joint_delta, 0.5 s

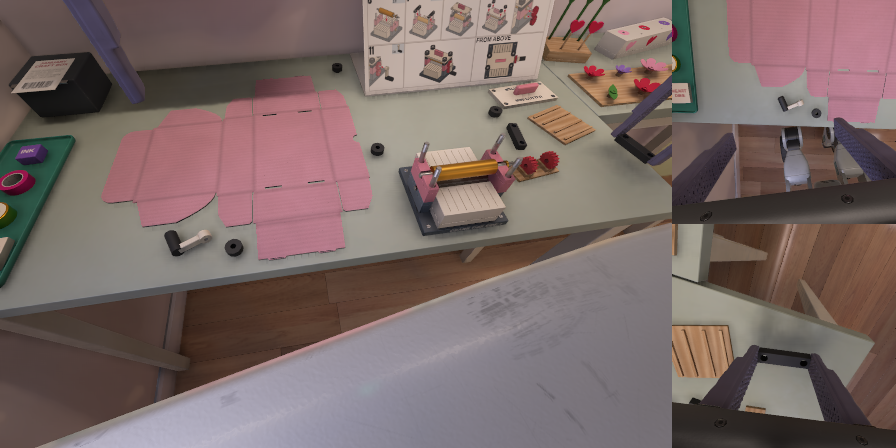R joints 119 88 -112 59 -82 102 62, 327 -662 41, 0 21 -98, -100 1 0, 65. L joints 135 30 -106 90 -51 98 -122, 420 135 245, 0 0 -100, 0 -100 0, 128. Torso joints 231. Base. Head -19 57. Camera 136 -23 386, 51 -18 -84, -33 -94 0

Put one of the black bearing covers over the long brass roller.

R541545607790523591813490 B500500500
